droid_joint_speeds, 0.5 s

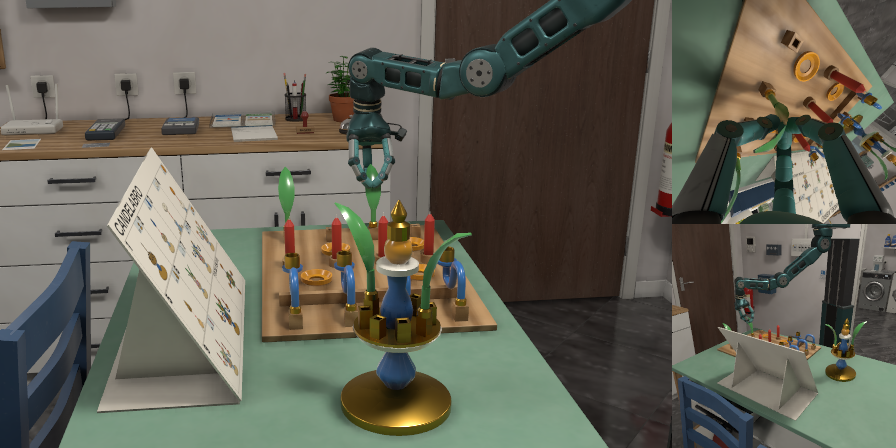R joints 13 45 51 -7 -91 -128, 572 -65 130, -22 47 -86, -36 78 52, 3, tips 0 -14 152, 7 4 150, -6 3 150. Torso joints 833. Base. Camera 107 1418 571, 33 -89 -32, -94 -34 -1

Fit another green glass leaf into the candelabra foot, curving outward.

[0.01, 0.00, 0.25, -0.01, -0.25, -0.01, 0.88, 0.000, 0.000, 0.000, 0.002, 0.000, 0.003, -0.002, 0.000, 0.002, 0.000, 0.000, 0.000, 0.000]
